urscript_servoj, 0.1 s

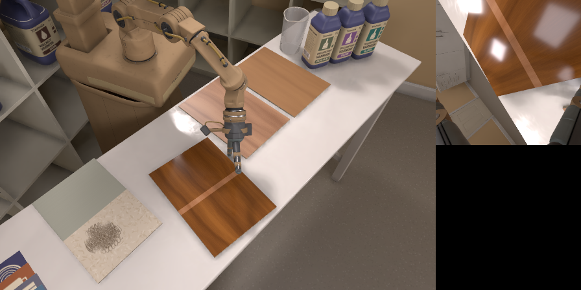R joints 20 67 49 -57 47 -120, 526 -280 916, 29 -60 -75, -33 67 -66, 106, tips 0 -93 100, 10 91 104, -10 93 102. Torso joints 447. Camera 669 -721 1650, -24 54 -81, 91 41 0
servoj([0.3497, 1.1654, 0.8540, -0.9945, 0.8284, -2.0956])
rq_move(0)
set_thumb([0.000, -0.093, 0.100])
set_index([0.010, 0.091, 0.104])
set_middle([-0.010, 0.093, 0.102])
set_torso([0.447])

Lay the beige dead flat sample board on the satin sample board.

servoj([0.3496, 1.1597, 0.8774, -1.0170, 0.8122, -2.0633])
set_thumb([0.000, -0.094, 0.100])
set_index([0.010, 0.095, 0.100])
set_middle([-0.010, 0.094, 0.100])
